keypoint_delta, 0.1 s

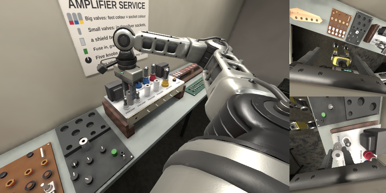R -61 275 366, -1 100 -1, -70 0 71, 31. L -351 -82 22, 0 100 0, 67 0 74, 110. Base. Head -48 38. Camera 496, 0 61 79, 100 0 0

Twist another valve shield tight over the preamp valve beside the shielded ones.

R515483531481500526519500478 L500500500 B500500500
